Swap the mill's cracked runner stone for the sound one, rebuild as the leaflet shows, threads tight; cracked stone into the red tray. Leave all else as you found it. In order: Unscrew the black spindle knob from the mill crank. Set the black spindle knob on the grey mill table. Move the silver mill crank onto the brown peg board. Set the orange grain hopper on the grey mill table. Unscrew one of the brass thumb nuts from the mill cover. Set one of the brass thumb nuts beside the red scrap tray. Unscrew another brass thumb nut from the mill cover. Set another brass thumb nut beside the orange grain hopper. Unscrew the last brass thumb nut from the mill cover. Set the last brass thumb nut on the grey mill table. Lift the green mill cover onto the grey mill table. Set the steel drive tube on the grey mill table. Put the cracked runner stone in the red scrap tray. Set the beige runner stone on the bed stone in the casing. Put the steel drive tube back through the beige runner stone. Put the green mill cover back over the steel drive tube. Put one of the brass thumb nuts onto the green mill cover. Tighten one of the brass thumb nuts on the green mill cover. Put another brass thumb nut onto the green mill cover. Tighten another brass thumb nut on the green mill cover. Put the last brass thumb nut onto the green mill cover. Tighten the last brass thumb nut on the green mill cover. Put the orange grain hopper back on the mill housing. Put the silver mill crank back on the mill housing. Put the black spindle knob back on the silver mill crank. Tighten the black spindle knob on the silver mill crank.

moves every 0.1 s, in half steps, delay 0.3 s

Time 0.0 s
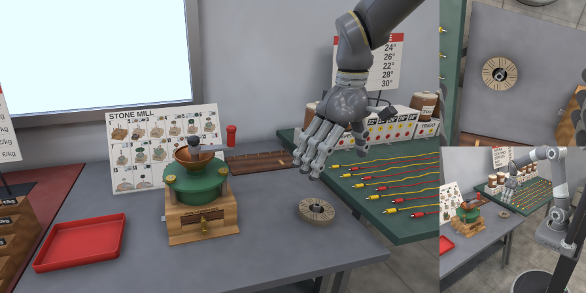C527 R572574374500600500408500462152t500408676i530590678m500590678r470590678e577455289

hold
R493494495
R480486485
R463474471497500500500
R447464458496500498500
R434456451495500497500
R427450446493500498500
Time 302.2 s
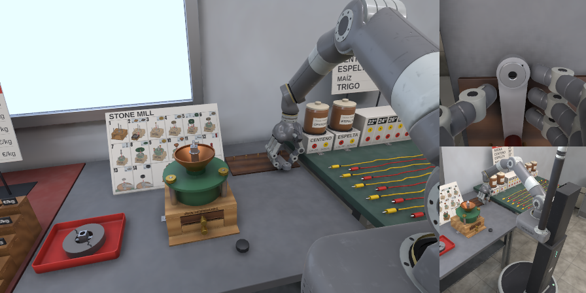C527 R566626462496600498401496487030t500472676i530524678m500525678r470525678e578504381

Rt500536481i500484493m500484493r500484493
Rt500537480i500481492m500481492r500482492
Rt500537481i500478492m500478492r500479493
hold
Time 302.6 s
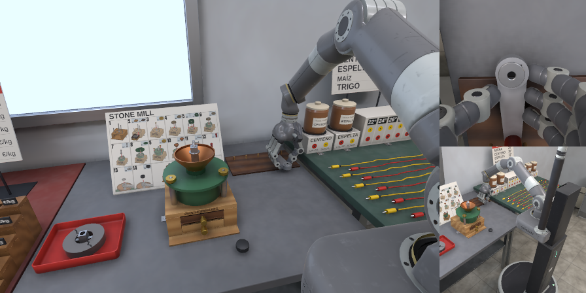C527 R566626462496600498401496487026t500474675i530524678m500524678r470524678e578504381

Ri500477492r500479493
hold
R500492500
R500476500
R492456494500506500500
R478442479500514500500
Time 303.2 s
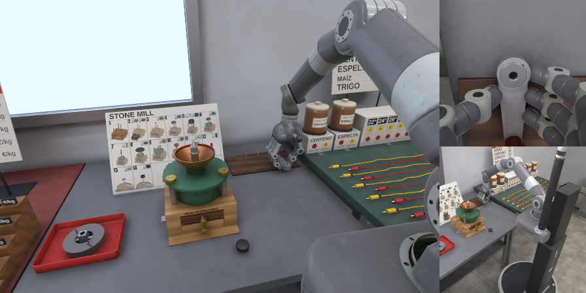C527 R566626462496600498401496487025t500476674i530524678m500524678r470524677e578504381

R460436463500526500500
R444438450500536500500
R434442445500542500500
R432442442498542501500
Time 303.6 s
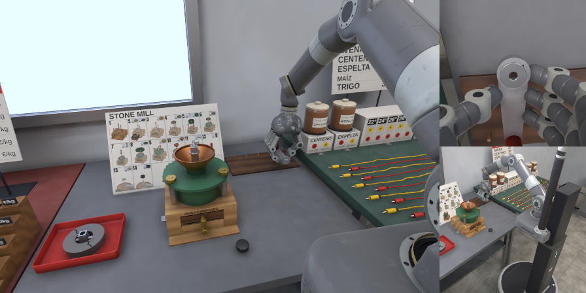C527 R561614458495600499400495498025t500476674i530524678m500524678r470524678e576494375

R433442441498542501500
R433442441498544501500
R432444442500544500500
R433444444500544500500
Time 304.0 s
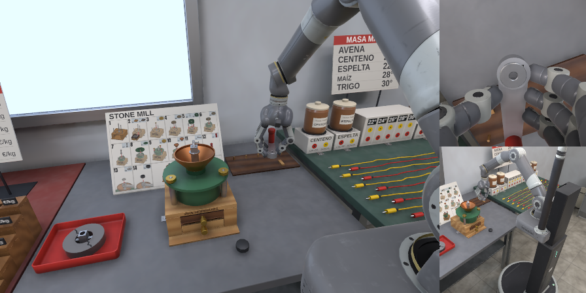C527 R547602445495600501405495530025t500476674i530524678m500524678r470524678e567479363

R432442442498542501500
R433442441498542501500
R433444441500544500500
R432444442500544500500
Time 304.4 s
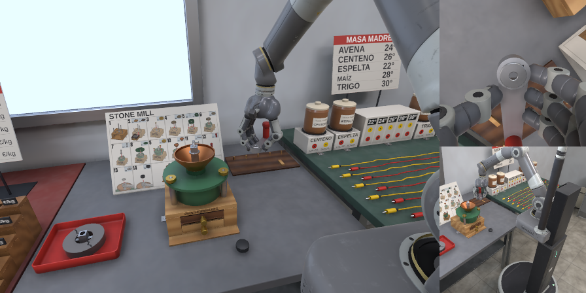C527 R534591434495600503418494557025t500476674i530524678m500524678r470524678e561471353

R432444442498544501500
R432444442498542501500t500535483i500477491r500478492
R435442442500542500500
R432442442500544500500
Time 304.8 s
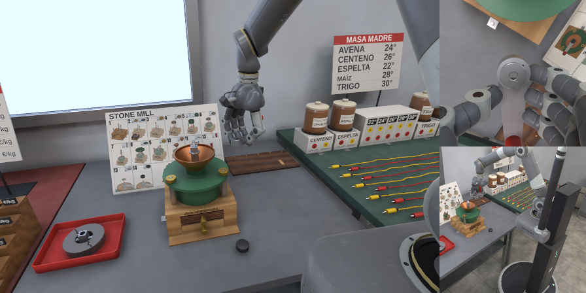C527 R517577419495600506445493583025t500476674i530524678m500524678r470524678e555461336

R432446442500544500500
R434452445499542498500
R442466452499536498500
R456482461500528500500
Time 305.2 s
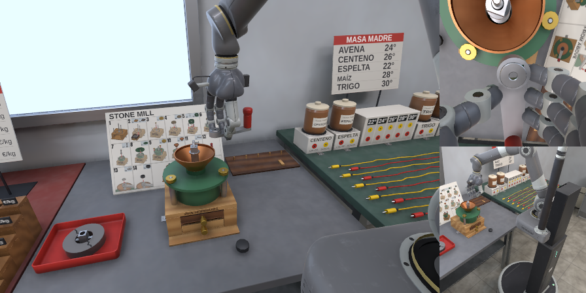C527 R502565406497600508476492597025t500476674i530524678m500524678r470523677e552457324

R473500476500518500500
R487516487500510500500
R495520494498504501500
R499510498
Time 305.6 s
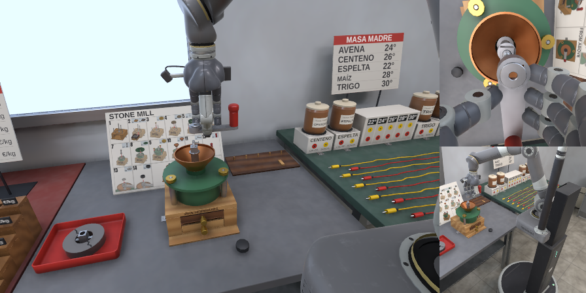C527 R492560398500600508498492600025t500476674i530524678m500524678r470523677e550456320

hold
hold
hold
R500500500
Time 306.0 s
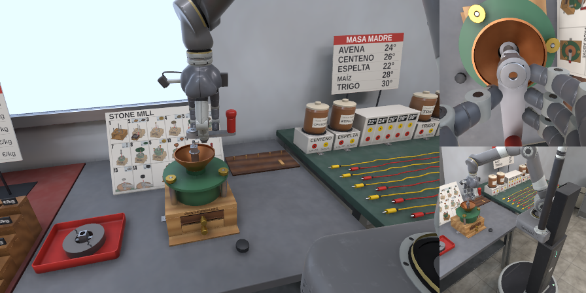C527 R491563397499600507499493600025t500476674i530524678m500524678r470523677e549456321

R500504500502500499500
R498520501e487506500
R498532501
R497534500
R502526499
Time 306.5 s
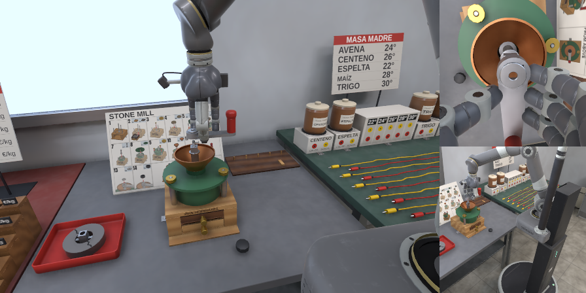C527 R491565397500600508499492600025t500476674i530524678m500524678r470523677e548457321

R502512499
hold
R503500500
hold
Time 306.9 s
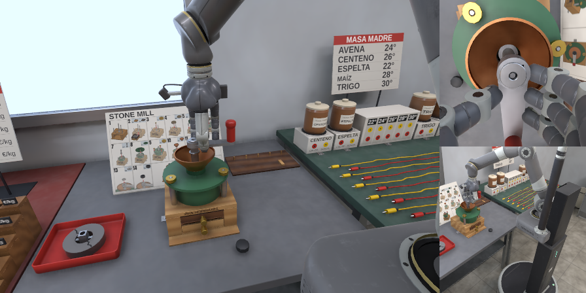C527 R491570397500600508499492600025t500476674i530524678m500524678r470523678e546458322

R502496499
R500494500
hold
hold
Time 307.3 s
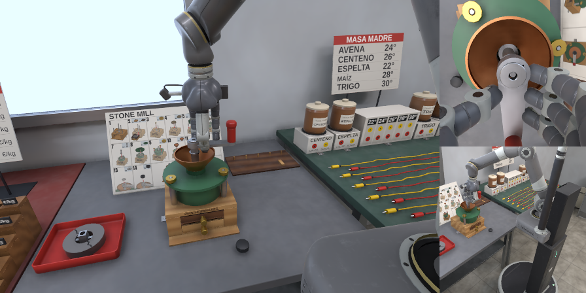C527 R491570397499600508499492600025t500475674i530524678m500524678r470523678e547458322

R500504500
R500508500
R500506500
hold
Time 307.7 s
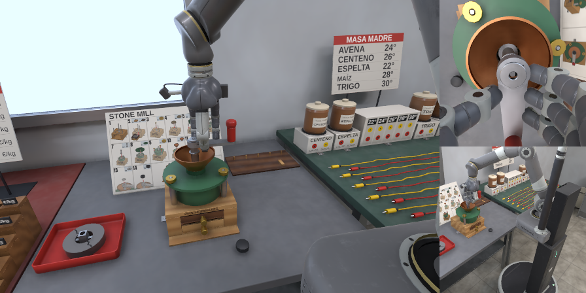C527 R491570397500600508499492600025t500475674i530524678m500524678r470523677e547458322

hold
R500498500
R500494500
R500494500
hold
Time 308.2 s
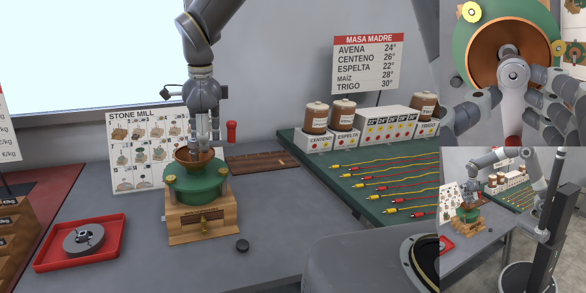C527 R491571397499600508499492600025t500476674i530524678m500524678r470523678e547458322

R502504499
R500508500
R500506500
hold
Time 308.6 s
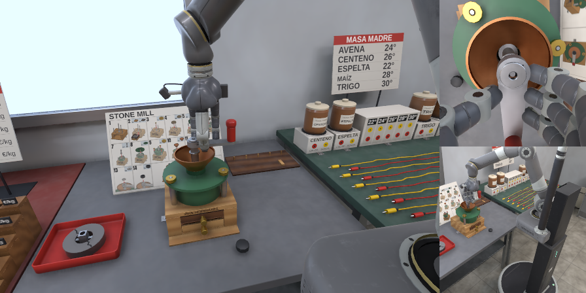C527 R491570397499600508499492600025t500475674i530524678m500524678r470523678e547458322

hold
R500506500
R500512500t500535484i500477491m500477491r500478491
R500514500
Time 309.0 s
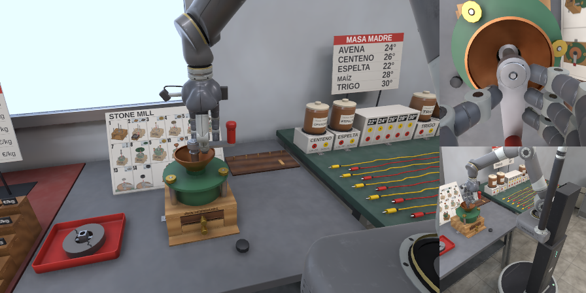C527 R491571397500600508499492600025t500475674i530524678m500524678r470523678e546458322

R500512500t500527489i500482494m500483494r500483494
Rt500510497i500494499m500494499r500494499
Rt500500499i500501500m500501500r500501500
Rt500498499i500502500m500502500r500502500
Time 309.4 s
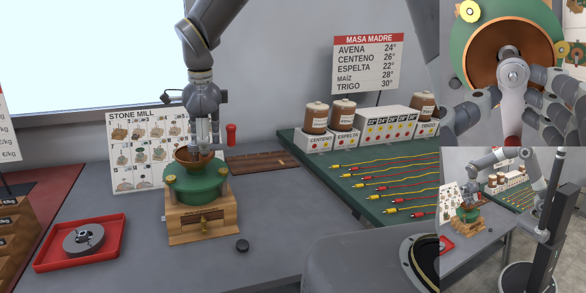C527 R491574397500600508499492600025t500475675i530523678m500523678r470523677e545459323

Rt500498500i500503500m500503500r500503500
Rt500499500
Rr500502500
hold
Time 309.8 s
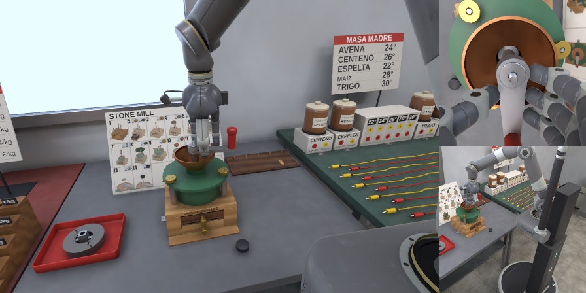C527 R491574397500600508499492600031t500472675i530526678m500526678r470525678e545459323

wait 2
R502484499t500494500i500506500m500506500r500506500
R502464499t500493500
R502444499500496500500t500494501
R505436496500490500500m500503500
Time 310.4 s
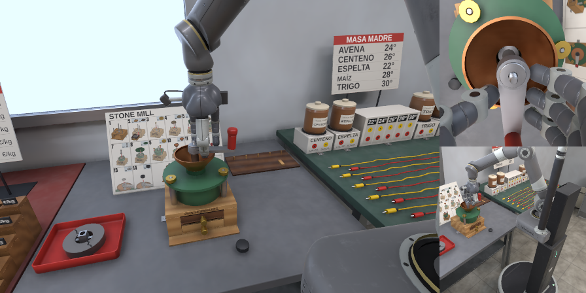C527 R491573397500600508499492600034t500471675i530528678m500528678r470528678e546458323

R510452487499476498500i500501500r500501500
R515474477499458498500t500499500i500501500
R520490468499442498500
R524496463497434500500
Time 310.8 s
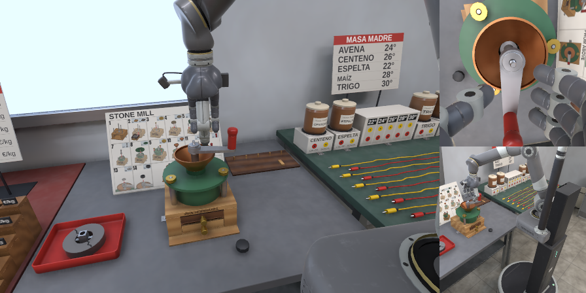C527 R492561396499600508490492599045t500465676i530533678m500533678r470533678e551456319

R522504464497438500500
R522512469499442498500
R525522461499430498500
R530530452499416498500
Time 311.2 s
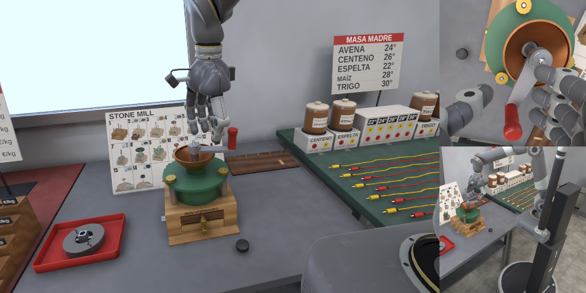C527 R497560388496600506447493584046t500465676i530533678m500533678r470533678e558453314

R532536448499408498500
R532546451499408498500
R532564453497414497500
R527580457500422497500
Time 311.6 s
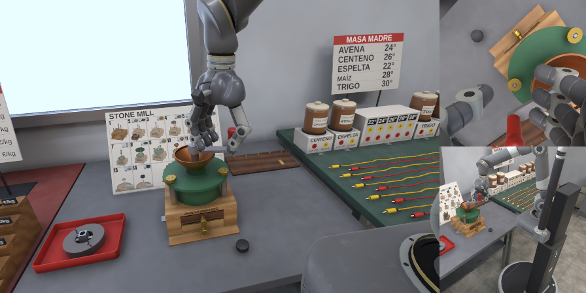C527 R503566378494600503408494538046t500465676i530533678m500533678r470533678e563451310

R524592463500432497500
R521596465499440498500
R518600472500448500500
R517600476502456499500
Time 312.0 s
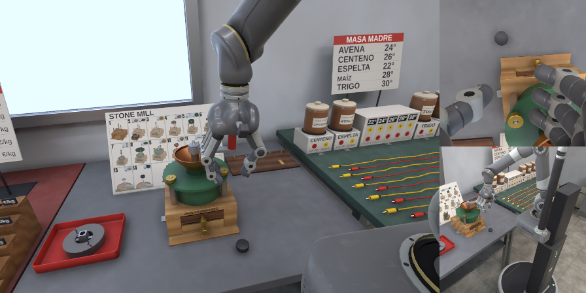C527 R509583369496600499402496478046t500465676i530533678m500533678r470533678e562451312

R514594476502460499500e460524549
R511586478501464502500e461526547
R510566484501474502500
R508544491500484500500
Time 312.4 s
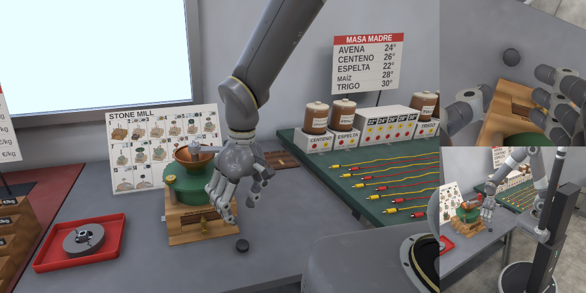C527 R513605363498600498417497445046t500465676i530533678m500533678r470533678e554456323

R505520496500492500500
hold
hold
hold
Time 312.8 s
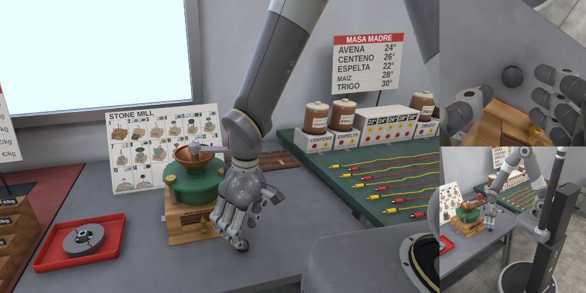C527 R514616361498600497425496433046t500465676i530533678m500533678r470533678e549460330

R499512498
R497528497
R499542498
R500548500
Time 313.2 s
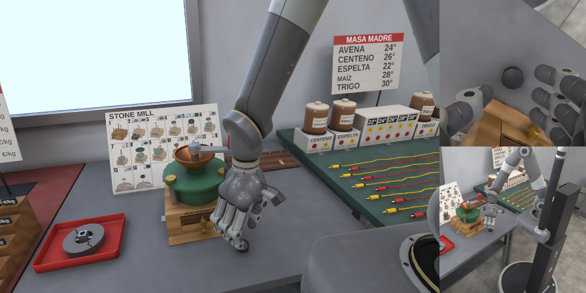C527 R514617360498600497425496433046t500465676i530533678m500533678r470533678e549460330

R502540499
R502526499
R500512500
hold
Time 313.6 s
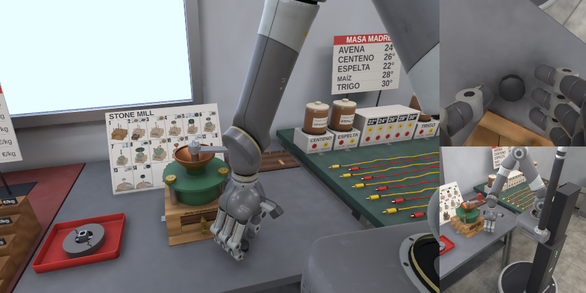C527 R514626360498600497425496433046t500465676i530533678m500533678r470533678e543466337

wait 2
Rt500504500i500496500m500495500r500496500
Rt500512500i500488500m500488500r500488500
Ri500488500m500488500
Rt500501500i500499500m500499500r500499500
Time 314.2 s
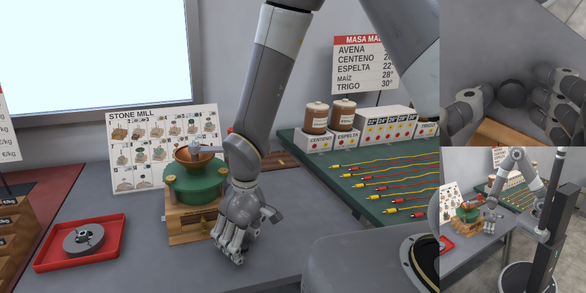C527 R514628360498600497425496434046t500465676i530533678m500533678r470533678e542467338

Rt500502499i500501500m500498499r500501500
Rt500505498i500501499m500496498r500501499
Rt500507498i500498499
Rt500508498i500496499m500494498r500497499
